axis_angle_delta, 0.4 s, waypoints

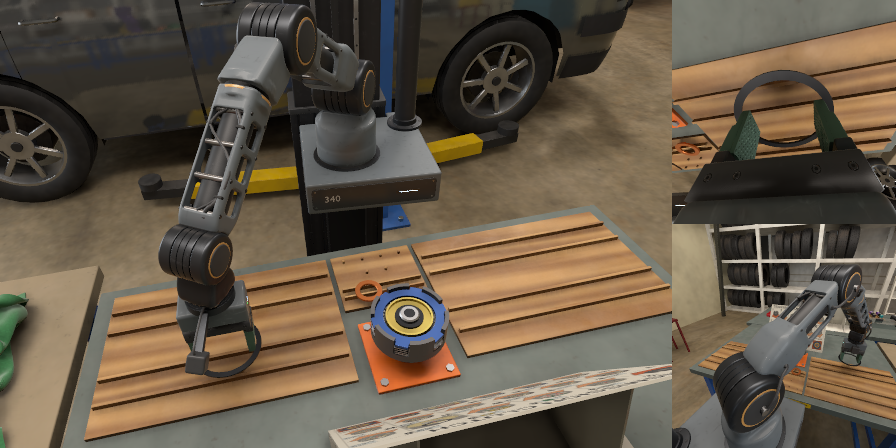R 542 -255 85, 1 -1 -100, 10 -100 1, 68. Base. Camera 989 -102 673, -77 5 -64, 11 99 -5

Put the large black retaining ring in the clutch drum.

position: -0.2 9.6 2.9; rotation: 0.52 -0.85 0.10 0.7; gripper: 7.0
base: 0.0 0.0 0.0
